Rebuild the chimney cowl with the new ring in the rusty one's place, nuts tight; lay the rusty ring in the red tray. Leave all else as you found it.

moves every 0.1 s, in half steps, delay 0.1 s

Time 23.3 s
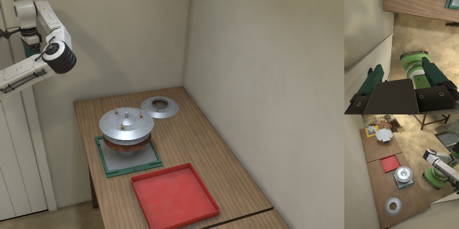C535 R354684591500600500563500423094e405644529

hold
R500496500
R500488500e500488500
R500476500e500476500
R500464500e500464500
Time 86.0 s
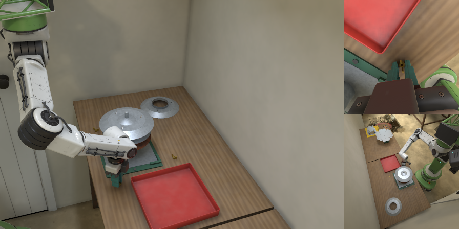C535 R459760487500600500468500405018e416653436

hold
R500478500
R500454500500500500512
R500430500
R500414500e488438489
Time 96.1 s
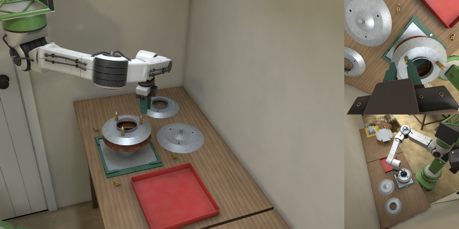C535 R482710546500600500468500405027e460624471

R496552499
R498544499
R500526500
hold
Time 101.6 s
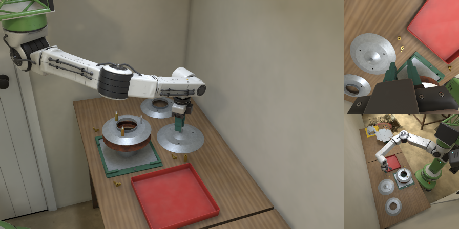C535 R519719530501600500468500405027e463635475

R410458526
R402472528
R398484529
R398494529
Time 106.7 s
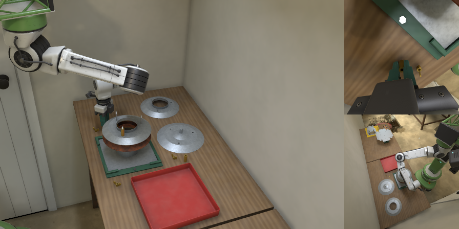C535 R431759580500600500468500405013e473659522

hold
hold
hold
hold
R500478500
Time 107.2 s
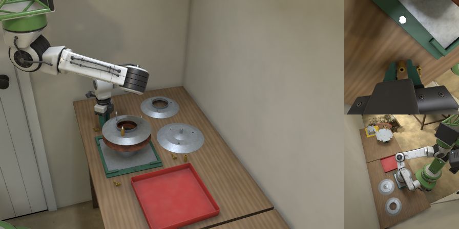C535 R431759580500600500468500405027e473659522

R500452500
R500428500e509456489
R501412498e509446483
R504402493500502500500
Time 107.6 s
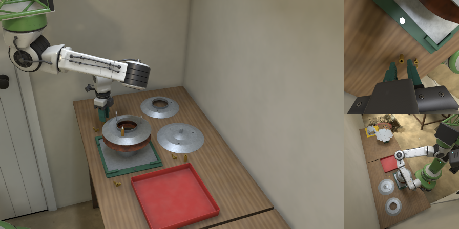C535 R431750580500600500469500405027e474653521

R505398488
R509398483
R515400473
R521408460
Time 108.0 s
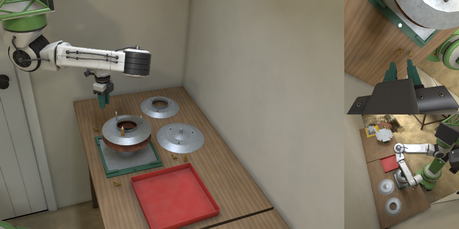C535 R433726577500600500468500405027e475638515

R527418446
R535438431
R542460418e459460381
R546480411
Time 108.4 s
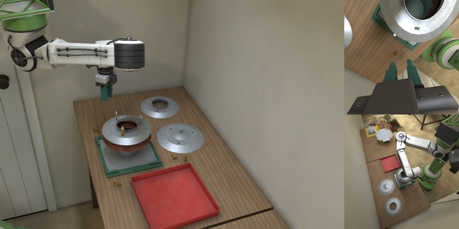C535 R439710565500600500468500405027e472622498

R547494406
R547500406
R547500406
R547500406
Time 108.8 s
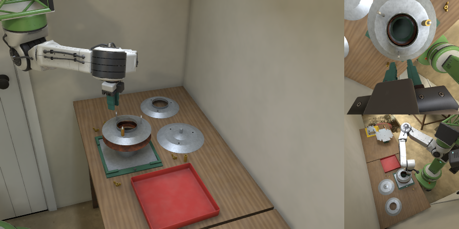C535 R449708545500600500468500405027e459618472

R547502406
R541512416
R534526433
R521540460
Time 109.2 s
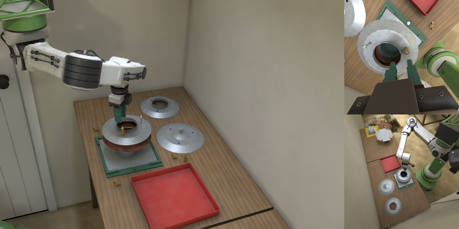C535 R459710526499600500468500405027e444615455

R507550483
R501550498
R500542500
R500524500
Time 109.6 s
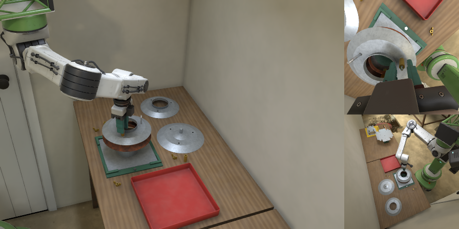C535 R461720523500600500468500405027e443622452

hold
hold
R500498500500500500482
hold
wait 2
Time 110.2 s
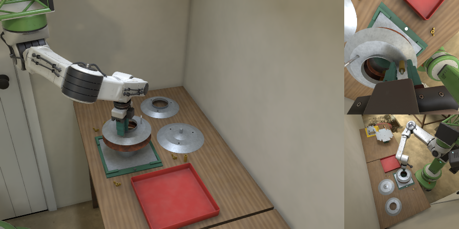C535 R461722523500600500468500405027e444624452

hold
hold
hold
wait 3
R500480500
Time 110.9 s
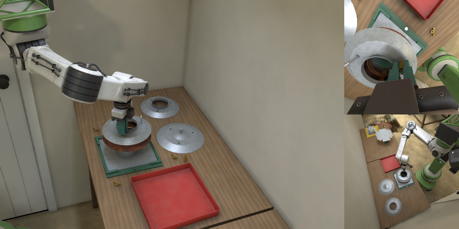C535 R461722523500600500468500405013e444624452

R500458500
R500446500
R499444498
R499446490
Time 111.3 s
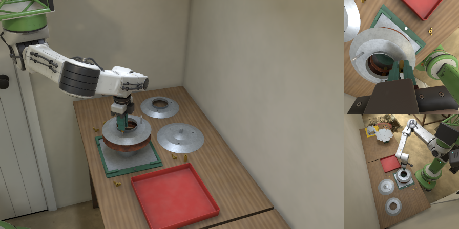C535 R461717523500600500468500405013e442619452

R503452476
R508466445
R512480415
R513496398
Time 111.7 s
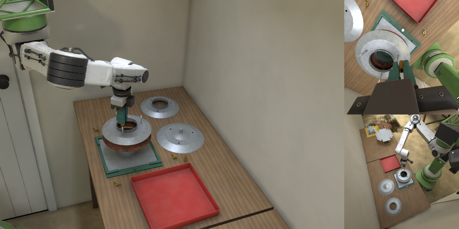C535 R462705517500600500468500405013e434611448

R512512396
R513532400
R512548409
R510566422
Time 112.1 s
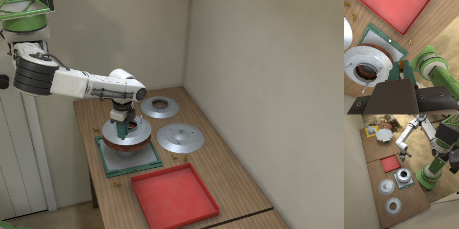C535 R464708495499600500468500405013e417613438

R507582435
R506594450
R503600463
R504602478
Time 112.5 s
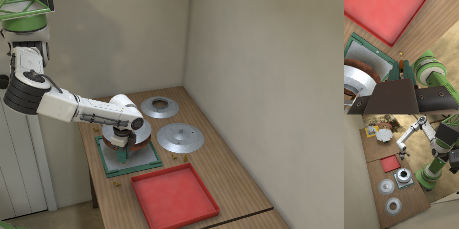C535 R466725481499600500468500405013e413624434

R502600487
R500590494e509570503
R499578498
R499564498
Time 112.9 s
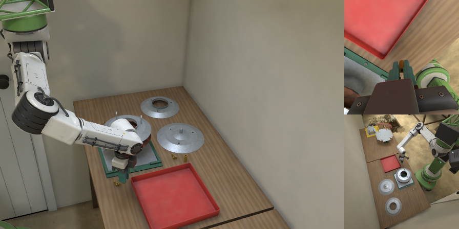C535 R467746477499600500468500405013e415639434

R500554500
R500534500
R500518500500500500514
R500506500
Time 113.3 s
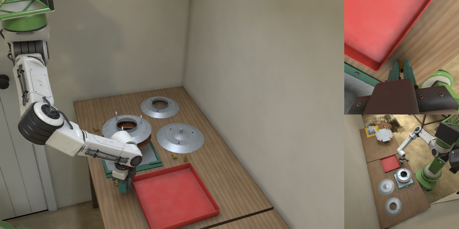C535 R467758477500600500468500405013e417648436

hold
hold
hold
hold
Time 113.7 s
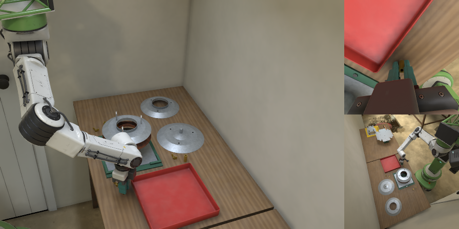C535 R467759477499600500468500405019e417649436

hold
hold
R500478500
R500452500499498498495
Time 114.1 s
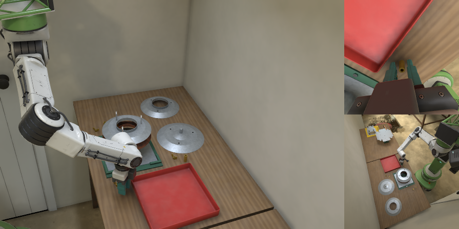C535 R467758477499600500468500405027e417649436

R501426502499490498500
R499410504500480500500e487436491
R500402508501470502500
R500404515501466502500
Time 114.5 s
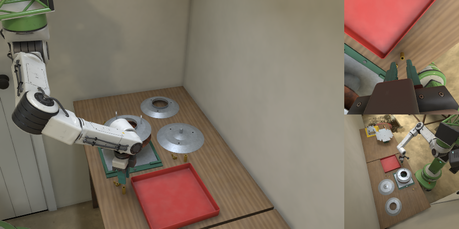C535 R467742478500600500478500403022e415638434

R503410524500464500500
R503418530500464500500
R503428537500464500500
R505436544500464500500
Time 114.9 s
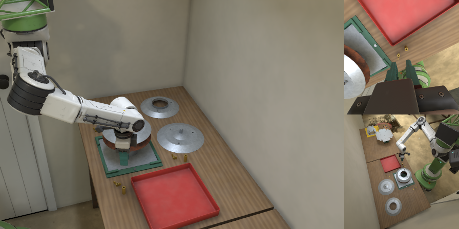C535 R467725482500600500501500400022e415623435

R505446551500464500500
R505456557501464502500
R505466565501464502500
R508472573500466500500
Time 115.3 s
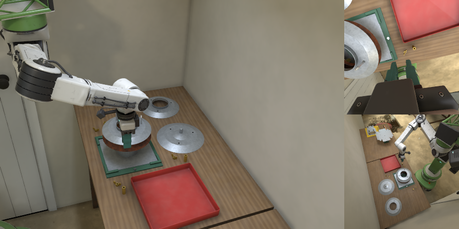C535 R468712494500600500531500405022e420615438

R508482579500466500500
R507490586500464500500
R509498591500464500500
R510500593500464500500
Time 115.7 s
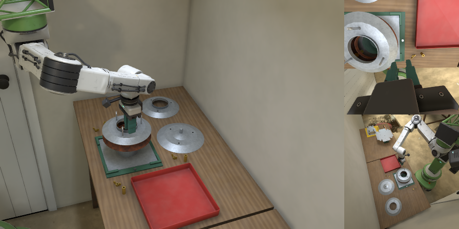C535 R470709512500600499555500417022e432614446

R508508588500464500500
R507516577500466500500
R506532553500474500500
R502544527502484499500
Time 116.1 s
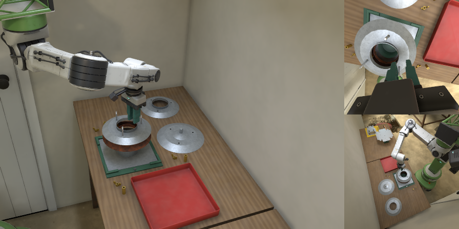C535 R472711530500600499574499433022e448617458

R500550508502492499500
R501550502
R500546500
R499538498
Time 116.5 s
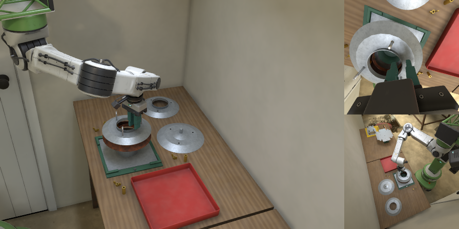C535 R472722532500600500578500437022e453625461

R499524498
R500508500
hold
R498498501500500500478
hold
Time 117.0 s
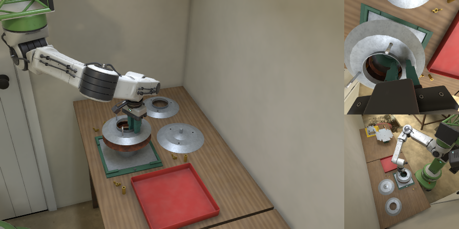C535 R472726532500600500578500437022e453628461

hold
hold
hold
hold
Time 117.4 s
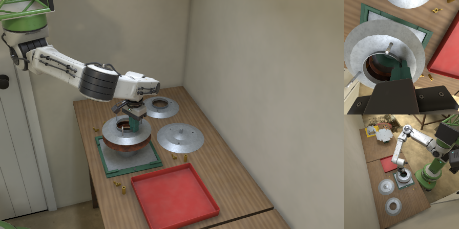C535 R472726532500600500578500437004e453628461

hold
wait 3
R500480500
R500458500
R500444500e486468490
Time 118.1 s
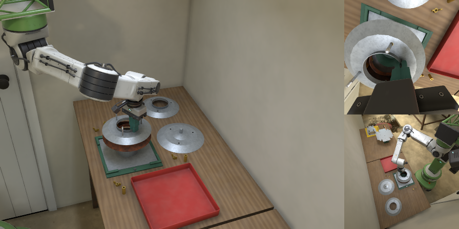C535 R472725532500600500578500437003e453627461

R500440500
R499438504
R496438514
R488450541
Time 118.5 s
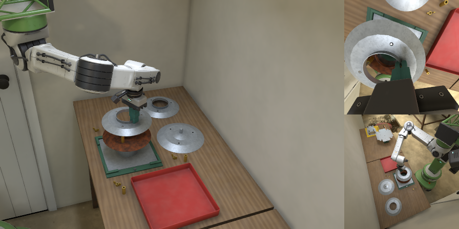C535 R472714532500600500578499437003e451620460

R478466572
R470482593
R468492602
R467498604
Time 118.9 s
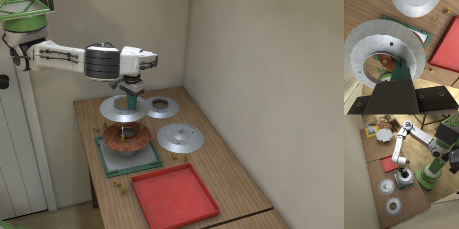C535 R467705545500600499578499437003e457615470

R467498604
R467498604
R467498604
R467500604
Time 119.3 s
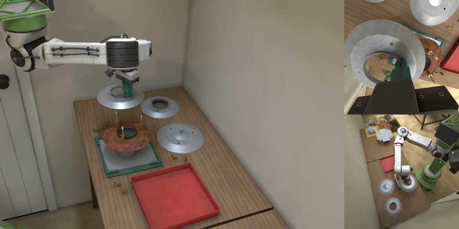C535 R460705568501600499578499437003e469617491

R467504604
R468516602
R469530597
R471546590
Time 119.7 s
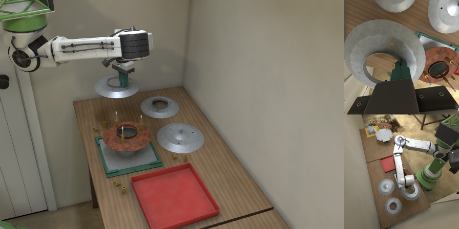C535 R453707590500600499578499437003e474621516

R473560582
R478578565
R484590551
R490598535
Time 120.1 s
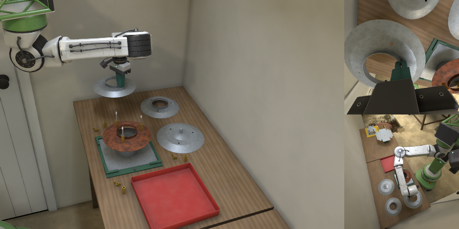C535 R448720607500600499578499437003e474631536

R492602523
R495602512
R497596505
R500576500
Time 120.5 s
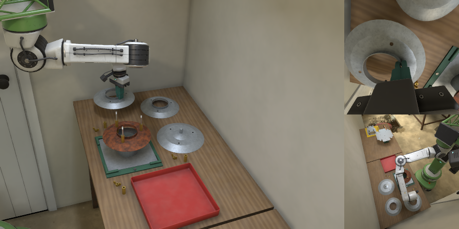C535 R446742613500600499578499437003e472646545

R500552500
R502526499
hold
hold
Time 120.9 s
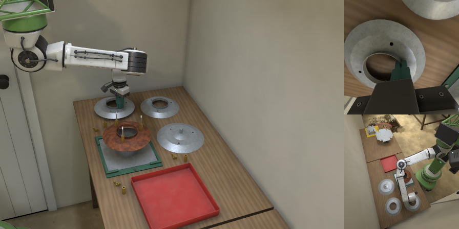C535 R446755614500600500578499437003e470654547

R500496500501500502500
hold
hold
R498504499
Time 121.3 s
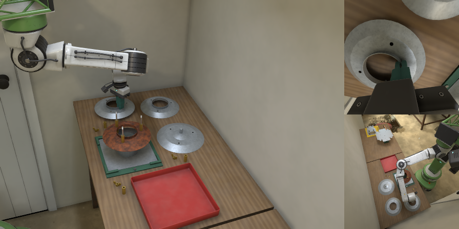C535 R446755614500600500578500437003e470655547

R498512499
R498516501
R498514501500500500519
R500508500
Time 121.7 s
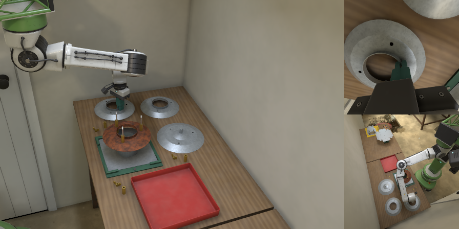C535 R446758613500600500578500437003e470656547

hold
hold
hold
hold
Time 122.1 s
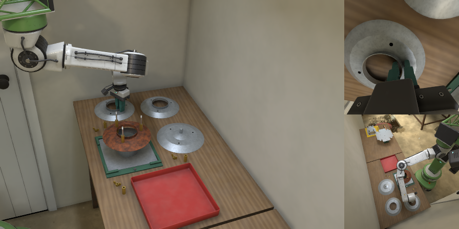C535 R446759614500600500578500437016e469657548

hold
hold
R500476500
R500450500500502500505
R499424498500510500500
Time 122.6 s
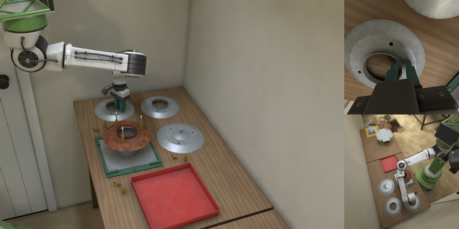C535 R446757613500600499578500437022e470656547

R501408496500518500500
R505398488500524500500
R509398481500530500500
R514402471500534500500
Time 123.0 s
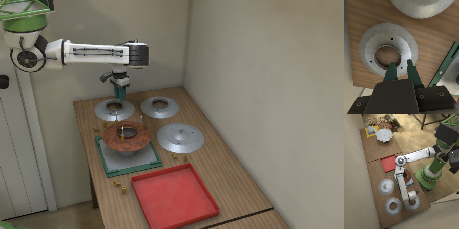C535 R446741613500600500572500430027e473643543

R519410461500536500500
R524422449498536501500e508454431
R527436439501536502500e504460424
R531448430501536502500e500460416
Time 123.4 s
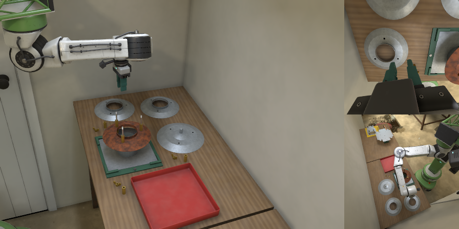C535 R450719604501600500549500413027e475631531

R535458424500536500500e496466411
R537470417498536501500e492472404
R541482410498536501500
R544490403500534500500
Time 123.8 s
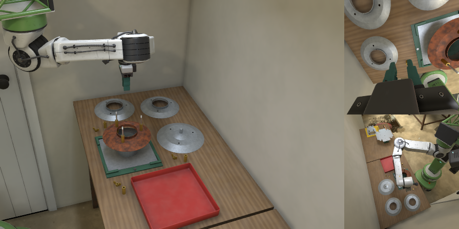C535 R457710591500600500527500404027e474623512

R544496403500534500500
R544498403500534500500
R545500402498532501500
R545502401498532501500
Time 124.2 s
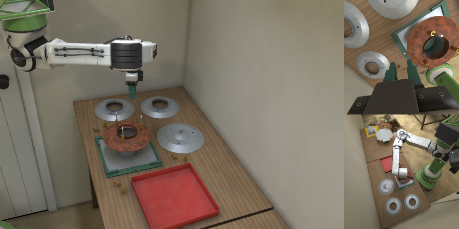C535 R466708570500600500501500400027e469620490

R542506406500532500500
R535518422500530500500
R525534444500526500500
R515548473499516498500
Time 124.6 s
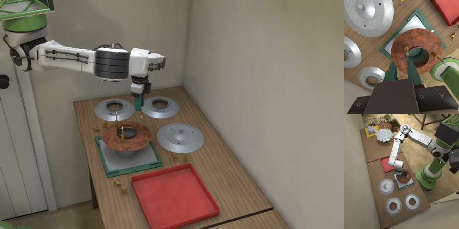C535 R476710548500600500475500403027e461620474

R505556490
R500560500
R500560500
R498554501500500500500
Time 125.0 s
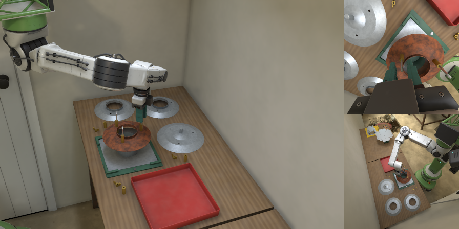C535 R478722544500600500468500405027e461627472

R498544501
R500524500
hold
hold
